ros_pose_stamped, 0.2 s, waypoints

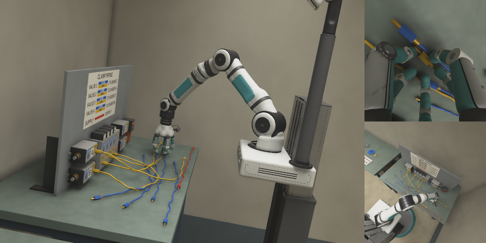R 542 -303 22, 0 0 -100, 5 100 0, 39, tips 0 -35 147, 23 -8 147, 14 20 147, -14 20 147, -23 -8 146. Base. Camera 285 1620 565, 9 -98 -19, -98 -12 15
pose: {position: {x: 0.5421, y: -0.3032, z: 0.0219}, orientation: {x: 0.025, y: 1.000, z: 0.001, w: 0.002}}
gripper: {position: 0.0394}
thumb: {thumb_x: 0.0000, thumb_y: -0.0349, thumb_z: 0.1465}
index: {index_x: 0.0233, index_y: -0.0077, index_z: 0.1470}
middle: {middle_x: 0.0142, middle_y: 0.0196, middle_z: 0.1466}
ring: {ring_x: -0.0141, ring_y: 0.0195, ring_z: 0.1470}
little: {little_x: -0.0230, little_y: -0.0076, little_z: 0.1463}
base: {forward: 0.0000, left: 0.0000, turn_left: 0.000}

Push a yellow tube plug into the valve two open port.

pose: {position: {x: 0.5407, y: -0.3033, z: 0.0258}, orientation: {x: 0.022, y: 1.000, z: -0.001, w: 0.001}}
gripper: {position: 0.0393}
thumb: {thumb_x: 0.0000, thumb_y: -0.0343, thumb_z: 0.1459}
index: {index_x: 0.0238, index_y: -0.0076, index_z: 0.1468}
middle: {middle_x: 0.0142, middle_y: 0.0197, middle_z: 0.1465}
ring: {ring_x: -0.0139, ring_y: 0.0193, ring_z: 0.1469}
little: {little_x: -0.0235, little_y: -0.0077, little_z: 0.1463}
